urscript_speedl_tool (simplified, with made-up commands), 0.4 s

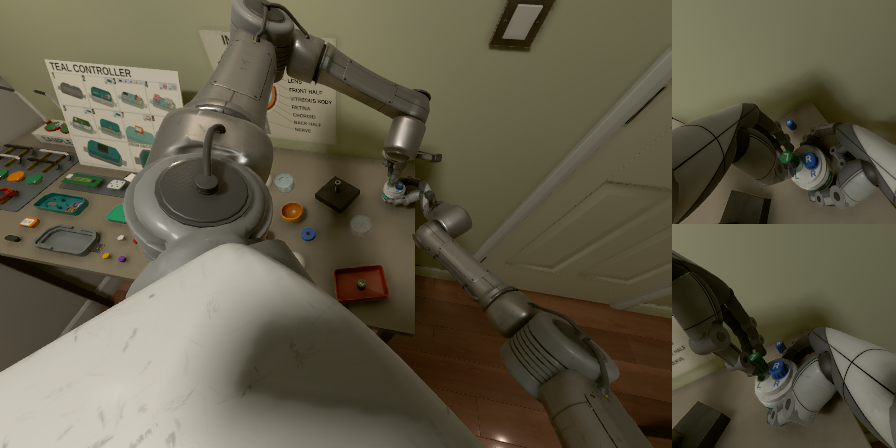R 196 597 565, -75 47 46, 52 0 85, 65, tips 11 5 134, 25 87 135, 7 88 135, -11 47 60. L 179 537 571, 0 100 0, -13 0 -99, 15, tips 16 -34 134, 26 -65 136, 6 -64 135, -11 -46 60. Base. Head 50 54. Camera 625, 0 81 58, 100 0 0

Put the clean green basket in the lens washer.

right: speedl(in_tool([0.000, 0.000, 0.000, 0.00, 0.00, 0.00]), a=5)
right: rq_move(132)
right: set_thumb([0.000, 0.000, 0.000])
right: set_index([0.000, 0.000, 0.000])
right: set_middle([0.000, 0.000, 0.000])
right: set_ring([0.000, 0.000, 0.000])
left: speedl(in_tool([-0.002, 0.002, 0.007, 0.00, 0.00, 0.00]), a=5)
left: rq_move(254)
left: set_thumb([0.000, 0.000, 0.000])
left: set_index([0.000, 0.000, 0.000])
left: set_middle([0.000, 0.000, 0.000])
left: set_ring([0.000, 0.000, 0.000])
set_base([0.000, 0.000, 0.000])
set_head([0.00, 0.00])
